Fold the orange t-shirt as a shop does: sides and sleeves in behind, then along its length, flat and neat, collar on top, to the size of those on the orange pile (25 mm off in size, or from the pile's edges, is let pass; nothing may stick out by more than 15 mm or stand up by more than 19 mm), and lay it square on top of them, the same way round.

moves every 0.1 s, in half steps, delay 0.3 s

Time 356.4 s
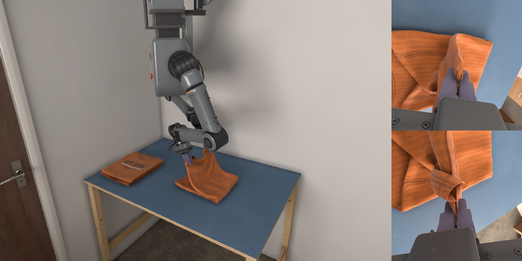C522 R488687583539588471570452447007e519620528 L519687622538588471571452447008e454609711

R477542516494500490500 L479540515491500489500
R477542516494500490500 L477542514494500490500
R476542515492500491500 L479542515494500490500
R477540516492500491500 L479540515491500489500
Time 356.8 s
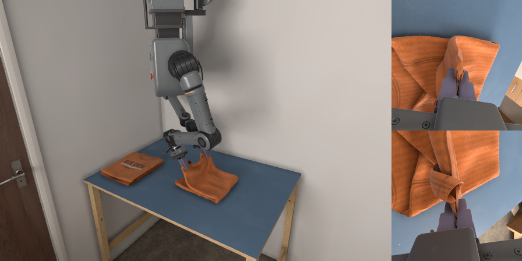C522 R483696587546582466566443450007e512623538 L515696625545582466566443451008e450608712

R479536515492500491500 L480536514492500491500
R483530511494500492500 L483530511494500492500
R488522507496500495500 L488524507495500494500
R492514506497500497500 L494516505
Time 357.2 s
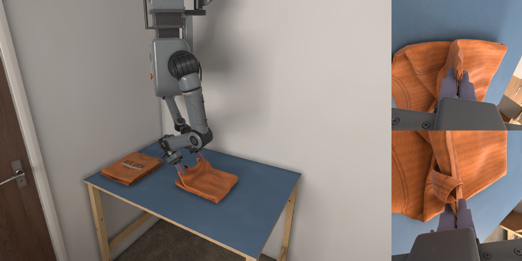C522 R478705590552576461561436454007e501625548 L510705629551577462561436454008e446608711

R497508503 L497508503499500498500
hold
hold
hold
